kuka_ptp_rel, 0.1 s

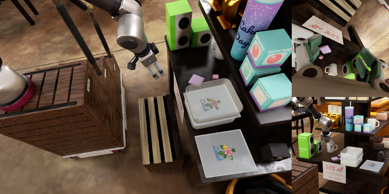R joints -92 40 93 21 34 -29, 253 573 210, -21 25 -95, -95 -28 14, 96. Camera 755 559 794, -52 -6 -85, 12 98 -14

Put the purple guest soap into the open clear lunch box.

PTP_REL {A1 -1.49, A2 1.40, A3 -1.11, A4 -5.68, A5 -0.82, A6 -2.56}
